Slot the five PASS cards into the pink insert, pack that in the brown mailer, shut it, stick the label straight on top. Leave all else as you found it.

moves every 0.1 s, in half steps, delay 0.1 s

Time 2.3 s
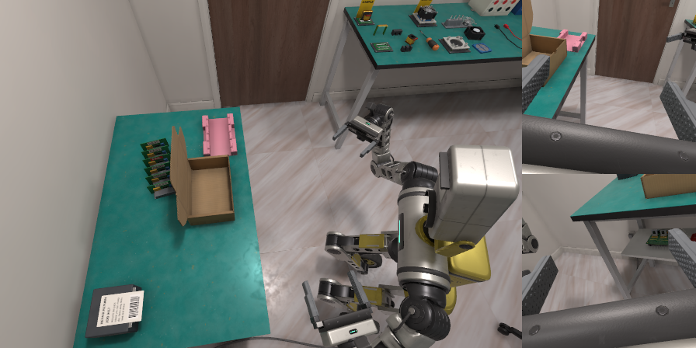C559 R584689392428511431433514573110e647748409 L545664276477507597597512522110e567731213

hold
R500496500 L500496500
R500488500e500488500 L500488500e500488500
R500478500e501478498 L500478500e502478501
R500468500e500468496 L500468500e502468501
R500460500e500460500 L500458500e500458500
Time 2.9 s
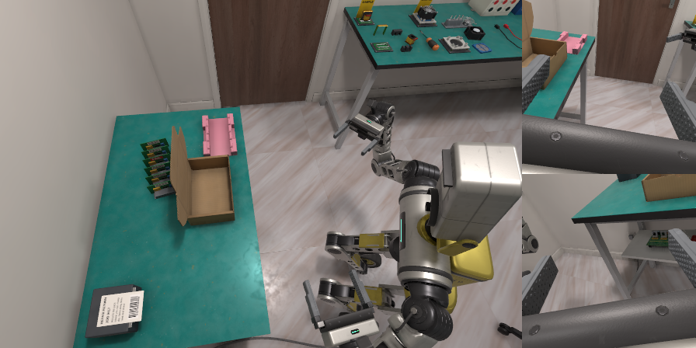C559 R584684392428511431433514573110e647743409 L545659276477507597597512522110e567727213

R500450500e498452506 L500448500e497448498
R500446500e499450509 L500448500e496448495
R500452500e500454504 L500454500e499454497
R500458500e500458500 L500458500e500458500
R500458500e500458500 L500458500e500458500
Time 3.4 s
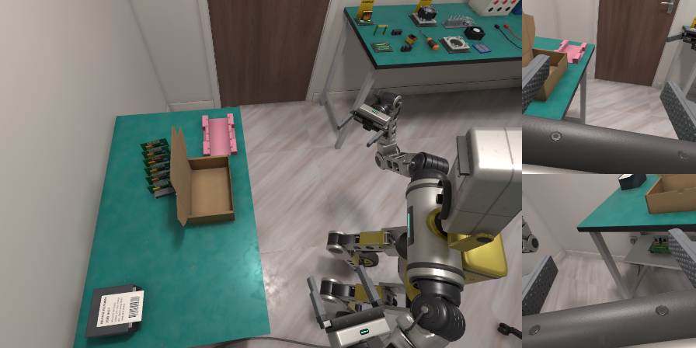C559 R584671392428511431433514573110e647731411 L545646276477507597597512522110e566714212

R500458500e500458500 L500458500e500458500
R500460500e499460497 L500460500e502460501
R500458500e499458497 L500458500e499460502
R500456500e500456500 L500458500e499458502
R500456500e500456500 L500456500e500456500
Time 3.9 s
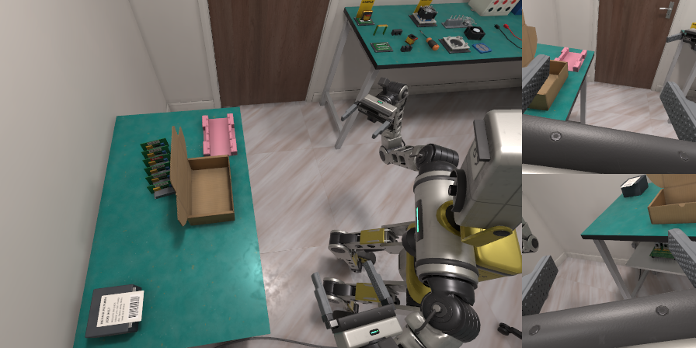C559 R584660392428511431433514573110e647720411 L545635276477507597597512522110e566702212

R500458500e501458498 L500458500e500458500
R500458500e501458498 L500458500e500458500
R500458500e500458500 L500458500e500458500
R500458500e500458500 L500456500e500456500
R500458500e501458498 L500458500e500458500
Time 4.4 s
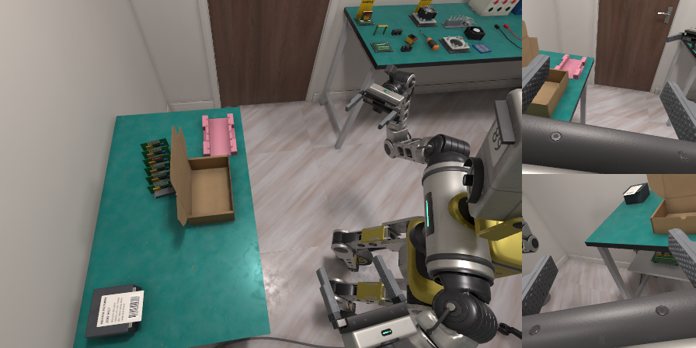C559 R584648392428511431433514573110e647708411 L545624276477507597597512522110e566691212

R500458500e501458498 L500458500e502460501
R500460500e499460497 L500460500e502460501
R500466500e502464494 L500466500e503466502
R500476500e502472489 L500476500e506476506
R500486500e502484494 L500486500
